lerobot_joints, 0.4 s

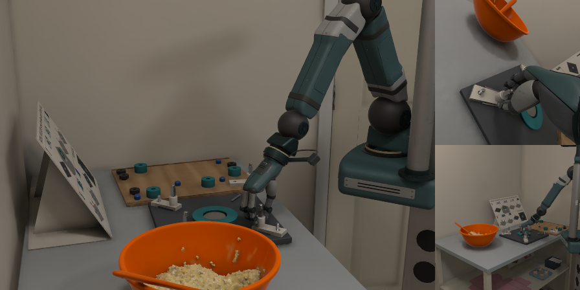R joints -66 19 130 -6 0, 243 441 49, 0 0 -100, 41 91 0, 15, tips 16 31 124, 24 64 125, 7 58 125. Torso joints 609. Base. Camera -313 1590 606, 48 -83 -28, -86 -50 0
{"j1.pos": -65.6, "j2.pos": 19.3, "j3.pos": 129.5, "j4.pos": -6.0, "j5.pos": 0.0, "grip.pos": 15, "thumb_x.pos": 15.8, "thumb_y.pos": 31.5, "thumb_z.pos": 124.3, "index_x.pos": 23.7, "index_y.pos": 63.9, "index_z.pos": 125.0, "middle_x.pos": 6.6, "middle_y.pos": 58.1, "middle_z.pos": 124.6, "t1.pos": 609.2, "forward.pos": 0.0, "left.pos": 0.0, "turn_left.pos": 0.0}

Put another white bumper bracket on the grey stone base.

{"j1.pos": -65.6, "j2.pos": 19.8, "j3.pos": 129.2, "j4.pos": -6.1, "j5.pos": -0.1, "grip.pos": 18, "thumb_x.pos": 15.6, "thumb_y.pos": 29.0, "thumb_z.pos": 124.3, "index_x.pos": 23.7, "index_y.pos": 66.1, "index_z.pos": 125.1, "middle_x.pos": 6.6, "middle_y.pos": 60.5, "middle_z.pos": 124.6, "t1.pos": 609.1, "forward.pos": 0.2, "left.pos": 0.0, "turn_left.pos": 0.0}
